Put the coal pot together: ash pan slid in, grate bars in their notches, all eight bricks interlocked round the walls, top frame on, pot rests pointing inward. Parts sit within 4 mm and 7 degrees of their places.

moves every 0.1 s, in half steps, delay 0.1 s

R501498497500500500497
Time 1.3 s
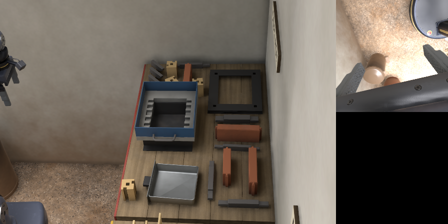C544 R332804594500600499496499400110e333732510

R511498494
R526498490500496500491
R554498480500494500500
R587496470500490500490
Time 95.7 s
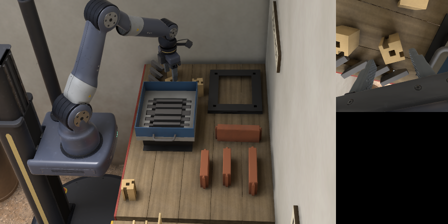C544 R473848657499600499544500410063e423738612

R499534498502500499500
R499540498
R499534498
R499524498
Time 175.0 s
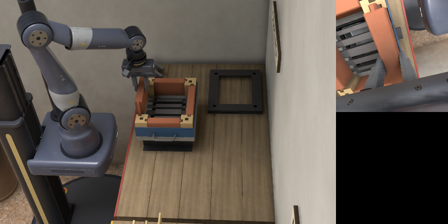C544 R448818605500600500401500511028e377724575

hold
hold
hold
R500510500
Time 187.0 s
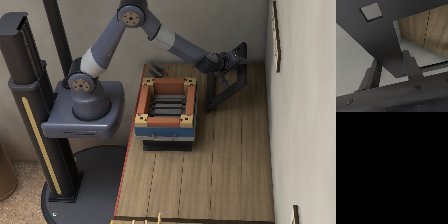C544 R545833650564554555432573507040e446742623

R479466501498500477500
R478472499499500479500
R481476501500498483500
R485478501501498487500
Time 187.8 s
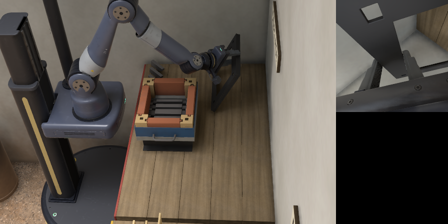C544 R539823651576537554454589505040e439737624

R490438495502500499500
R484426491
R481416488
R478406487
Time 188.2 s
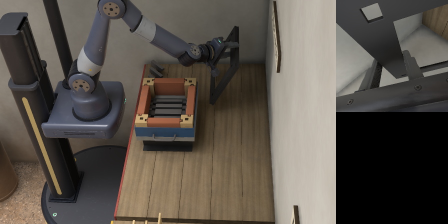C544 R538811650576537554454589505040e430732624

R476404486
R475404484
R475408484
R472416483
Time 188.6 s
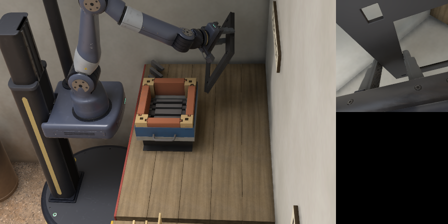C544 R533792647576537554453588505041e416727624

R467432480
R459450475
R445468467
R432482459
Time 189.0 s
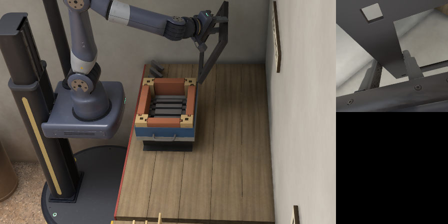C544 R526778643576537554454589505041e404724625

R423492454
R420496451
R417496448
R417498449
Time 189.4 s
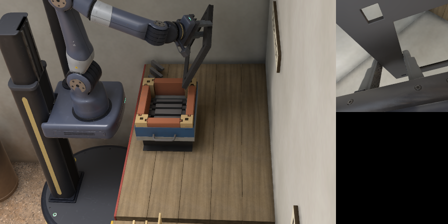C544 R510776633576537554454589505041e390723627

R419498449
R419498449
R420498451
R420498451
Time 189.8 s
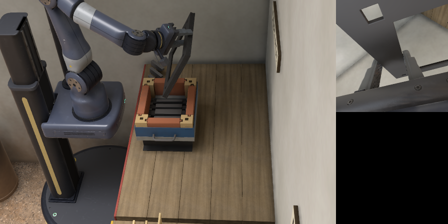C544 R492775622576537554454589505041e381724633

R419500449
R422500450
R428500456
R436502460
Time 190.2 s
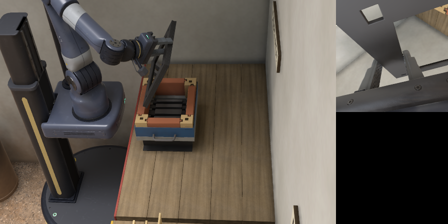C544 R474776612576537554454589505041e379725641

R449506466
R461508474
R475508484
R485506488
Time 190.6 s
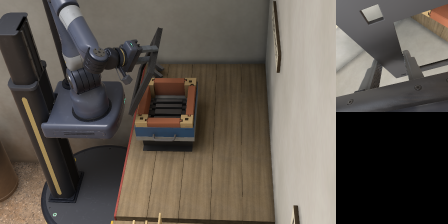C544 R462777605576536554454589505041e382725644

R493502494
hold
hold
hold
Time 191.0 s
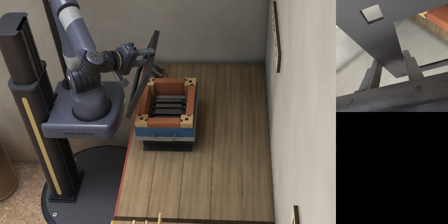C544 R460778603576536554455589505041e383725643

hold
R499498498
hold
R499498498
R499498498
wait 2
R497502499
R497510499
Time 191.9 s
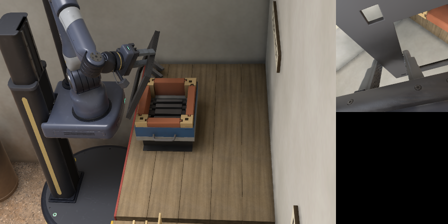C544 R460779603576536554455589505041e384725642

R497518499500498500500
R497526499501498502500
R503528497502498506500
R512528498503498509500
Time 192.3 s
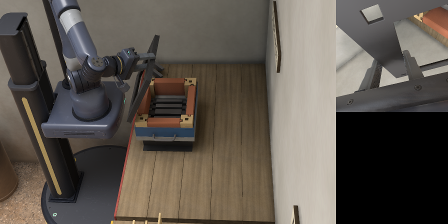C544 R460784603576536555455589504041e385724640

R524530495503500514500
R532530495502500518500
R541530496503500525500
R547532493505500532500
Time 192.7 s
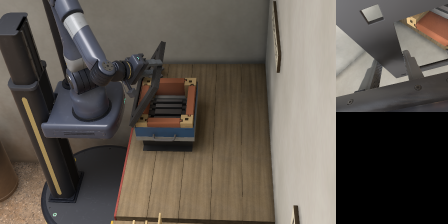C544 R466791602571543556445583505041e387723634

R547534493504502535500
R545538494505502537500
R542538493505500537500
R540540494505500537500
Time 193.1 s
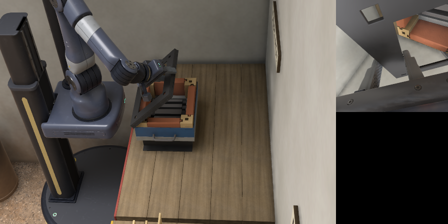C544 R477800601558559557425566508041e393723624

R537544495505500537500
R535544496504500535500
R532546495504500535500
R528548496504500535500
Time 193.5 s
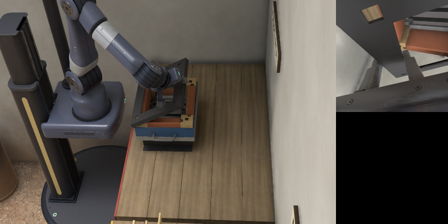C544 R485811600539570559410543509041e405725614

R522542496505500530500
R516534498503500526500
R508522499502502518500
R504512499502502510500
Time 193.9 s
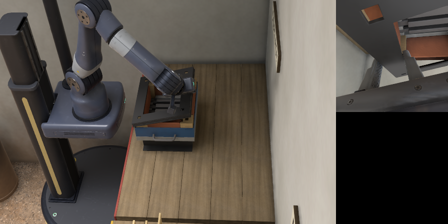C544 R489820600523576561403522509040e417729607

R499504498
R500500500501500502500
hold
hold
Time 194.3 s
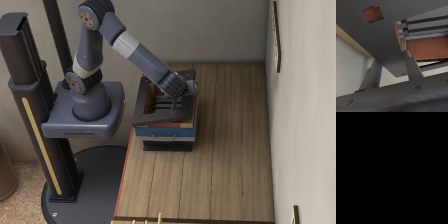C544 R490822600521576561402519510040e420730606

hold
hold
R498494501
R496494501
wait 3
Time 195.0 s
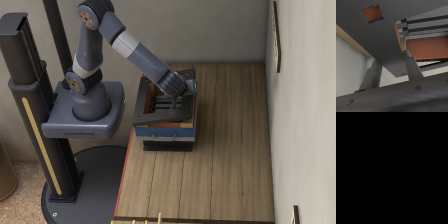C544 R490821600522576561402520510040e420730606

R499498498501502504500
R499500498502502506500
R501502497503502509500
R502504499503500509500
R504506499503500509500
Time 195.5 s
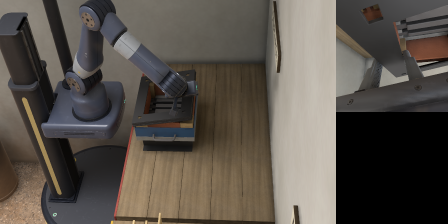C544 R490823599519576562402516511041e421731605

R501506497502500510500
R499506498502500510500
R500506500501500508500
R500506500503500508500
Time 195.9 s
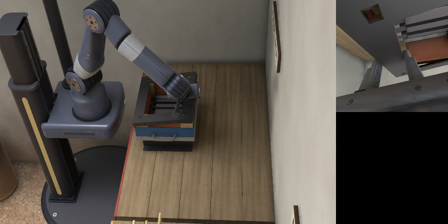C544 R491825599515577562401511511041e424732604

R502508499503500508500
R502508499501500508500
R502506499501500508500
R499506498501502508500
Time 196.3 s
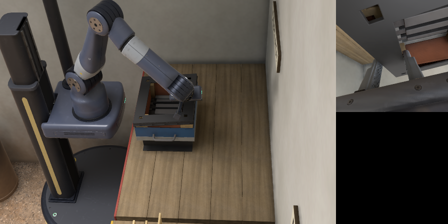C544 R492827599511577563401505510041e427734602

R497508499501502508500
R498508501501500508500
R500510500501500508500
R500516500501500508500
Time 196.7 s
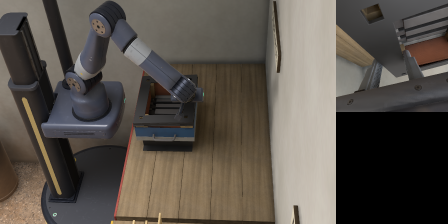C544 R492828599508577563401501511041e429735601

R499496498500500500500
R497494499497500499500
hold
hold
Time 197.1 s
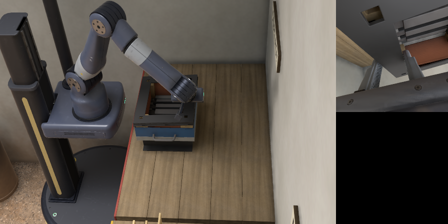C544 R492828599507577563401501511041e429735601

hold
hold
R496498500501500504500
R496500500
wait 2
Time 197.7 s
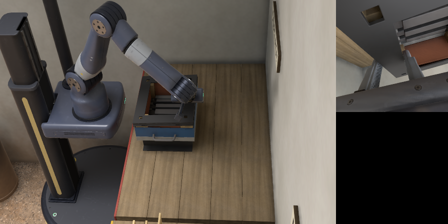C544 R491829599507577564401500511041e429736601

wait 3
R498496501499500503500
R501496502500500506500
R501498502
R501500502501498508500
R499504503
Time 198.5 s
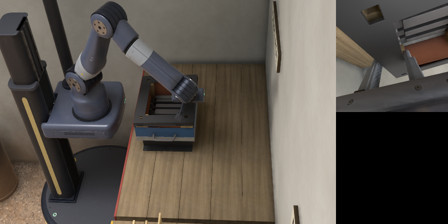C544 R492829599506577564401498511041e430736601

R498508501500500504500
R498508501
R497504499
R497502499
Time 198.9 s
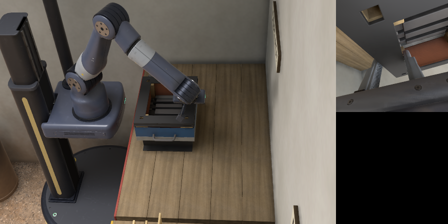C544 R492831599503577563401496510041e432737601

R497502499
hold
hold
R499496498
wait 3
R498500501500500500510
R498500501500500500509
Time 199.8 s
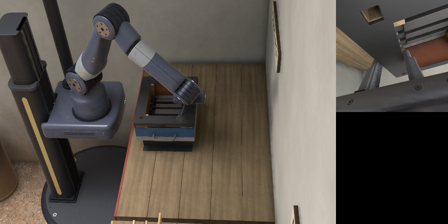C544 R492831599504577564401496511041e432737600

hold
hold
R498496501
R498484501
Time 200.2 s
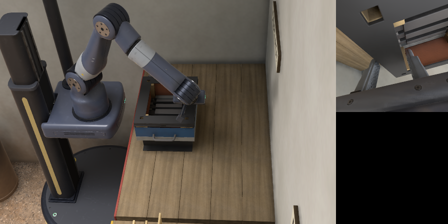C544 R492831599504577564401496511050e432737600

R496468501499498498497
R492448507497498497500
R484442521492494495489
R464464547481486490500
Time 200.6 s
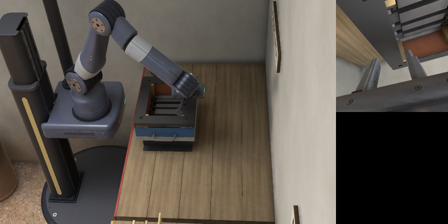C544 R491823601504578562400498509043e428735603

R448492572471478485488
R436506587465474481500
R433508589463470482500
R431510589462468484500
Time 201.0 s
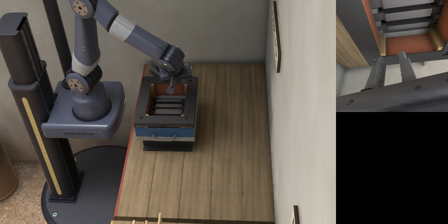C544 R480821617505590544401510492026e412726617

R431510591463468486500
R429508592462466489500
R432510587462466490500
R439516578468470493500
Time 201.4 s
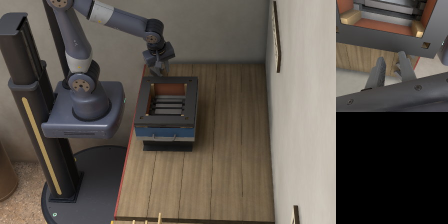C544 R465823637506598517408512463026e390723627

R446532569471474496500
R459564558476480498500
R470588545483484500500
R471598538485486501500
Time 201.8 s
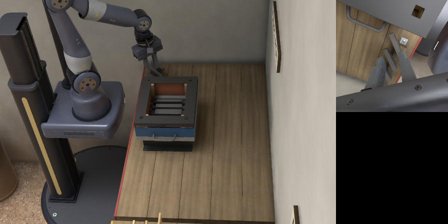C544 R454834651509600497416506445026e386723625

R474588533488488502500
R482564521492492501500
R490538512494494500500
R495514504498498501500
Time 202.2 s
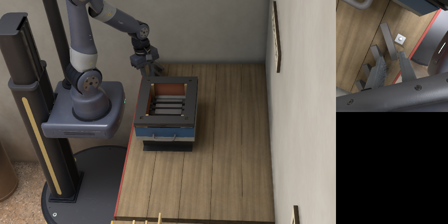C544 R450850657509599489421500438026e402724634

R498502501
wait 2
R499500498
hold
R501508497
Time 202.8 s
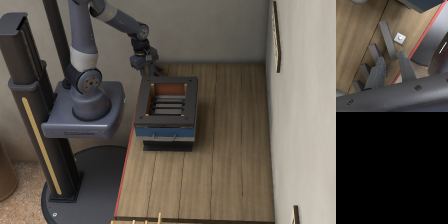C544 R449851658508599489421500438026e404724636

R500518496500498500500
R502528493498498501500
R504534492
R504534494
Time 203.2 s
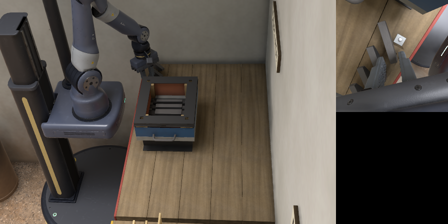C544 R450855657508599488422499437026e407725638

R500526496
R501514497
R501506497
hold
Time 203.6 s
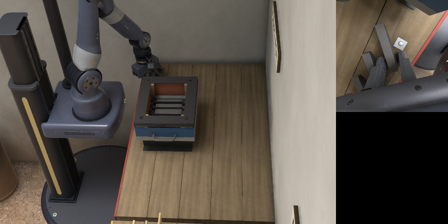C544 R450861656508599488422499437026e413727642

R497498499500500500474
hold
hold
hold
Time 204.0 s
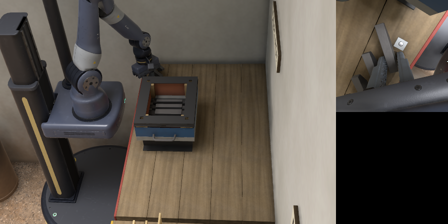C544 R450861656508599488422499437017e413727642

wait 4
R501500497
hold
hold
R501486497
R501470497
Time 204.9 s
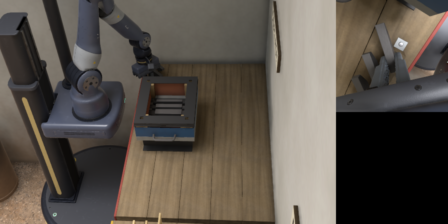C544 R450861656508599488422499437014e413727642

R500442500
R499420498
R499400496
R500388494
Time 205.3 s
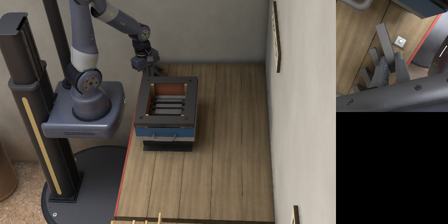C544 R450850656508599488422499437014e403724635

R502386482
R504396464
R508412440497500499500
R509434420497500497500
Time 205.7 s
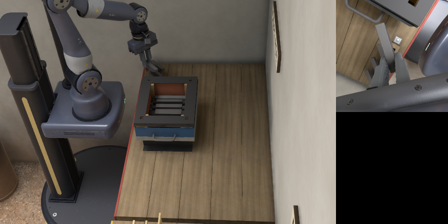C544 R451826652508599488422499437014e383723623

R511462409
R510486407497500497500
R508502429
R505508456
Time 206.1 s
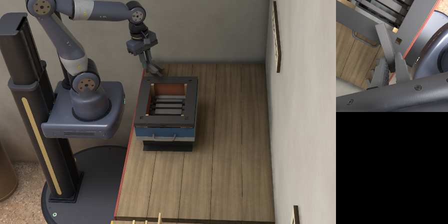C544 R453816634510599487422500437014e371725622

R503508480
R502504493
hold
hold
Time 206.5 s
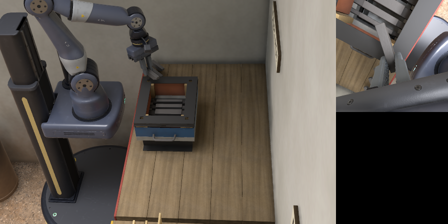C544 R453818628510599487422500437014e371725623

hold
R500504500
R501508497501500502500
R501510497
R500510500
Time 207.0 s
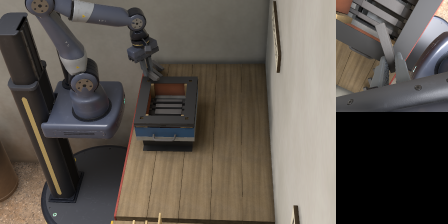C544 R453819628509599487422499437014e372725624

R500510500
R499510498
R499510498
R500510500
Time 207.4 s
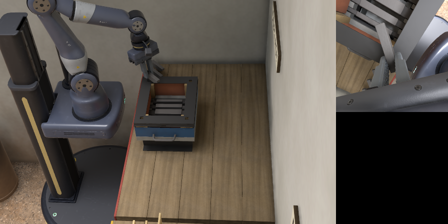C544 R453822628509599487422499437014e373725624

R500510500
R499510498
R500510500
R500510500
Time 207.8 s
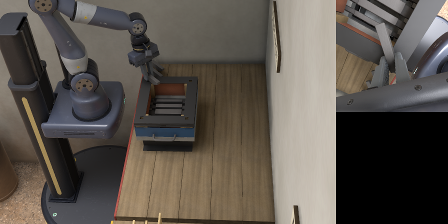C544 R453824628509599487422499437014e375724624

R500510500
R500510500
R500510500
R499508498
